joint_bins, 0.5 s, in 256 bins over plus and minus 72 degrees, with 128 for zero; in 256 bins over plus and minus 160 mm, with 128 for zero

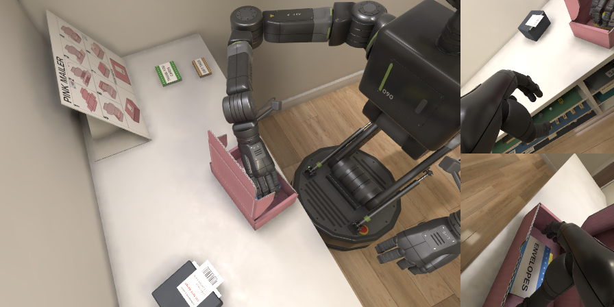R joints 95 40 -87 98 104 -58 -38, 504 -72 42, 8 0 -100, 3 100 0, 96, tips 15 -24 116, 21 118 117, 4 118 118, -12 117 115, -28 114 95. L joints 73 76 -39 139 77 -86 47, 390 261 144, 0 0 -100, -98 20 0, 43, tips 15 -18 124, 23 -76 125, 7 -76 125, -10 -40 66, -22 -39 59. Torso joints 183. Base. Camera 731 202 781, -23 -45 -86, -85 52 -5

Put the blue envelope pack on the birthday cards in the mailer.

125 128 128 128 128 129 124 255 128 128 129 128 129 129 128 128 129 128 128 128 128 128 128 128 128 128 128 128 128 128 114 128 128 128 128 128 128 128 128 128 128 128 128 128 128 128 128 128 128 128
